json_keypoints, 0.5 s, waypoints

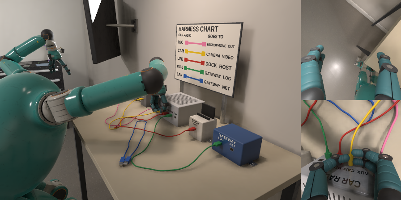R 520 -305 42, -11 -23 -97, 16 96 -25, 4, tips 0 -11 129, 12 9 130, -12 11 130. L 339 419 165, 24 9 -97, 33 -94 0, 126, tips 0 75 145, 12 -74 147, -12 -74 147. Base. Camera -183 -991 432, 65 69 -31, 73 -68 0
{"right": {"points": [533.8, -277.4, 157.6, 518.3, -316.7, 44.6, 522.2, -293.7, 38.7], "thumb": [0.0, -11.2, 128.7], "index": [11.5, 9.4, 130.1], "middle": [-11.5, 10.6, 130.5]}, "left": {"points": [309.5, 409.0, 281.0, 362.9, 350.4, 164.9, 314.2, 488.2, 165.0], "thumb": [0.0, 75.1, 145.4], "index": [11.5, -74.1, 146.5], "middle": [-11.5, -74.1, 146.5]}, "base": [0.0, 0.0, 0.000]}

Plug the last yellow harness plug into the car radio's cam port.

{"right": {"points": [544.2, -279.0, 157.3, 529.2, -316.1, 43.7, 532.4, -297.0, 38.8], "thumb": [0.0, 1.6, 121.2], "index": [11.5, -0.7, 125.0], "middle": [-11.5, -0.8, 124.4]}, "left": {"points": [311.1, 408.7, 280.6, 364.3, 350.2, 164.5, 315.6, 487.9, 164.7]}, "base": [0.1, -0.1, 0.000]}
